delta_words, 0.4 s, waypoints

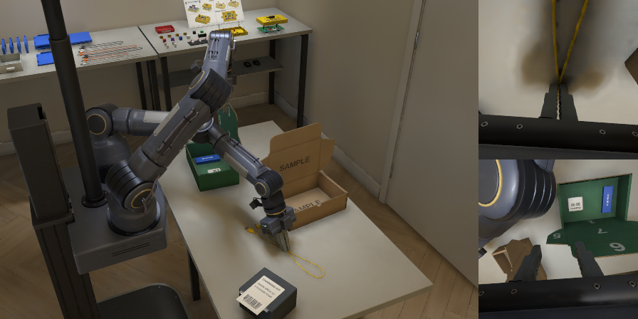R -68 735 1456, 0 100 0, -26 0 97, 49. L 127 1071 1119, 23 94 -25, 73 0 69, 3. Base. Camera 1085, -1 55 84, 100 2 0

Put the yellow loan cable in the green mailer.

R right 0 ccw 1 L up 20 tipaway 0 close 2 B500500500
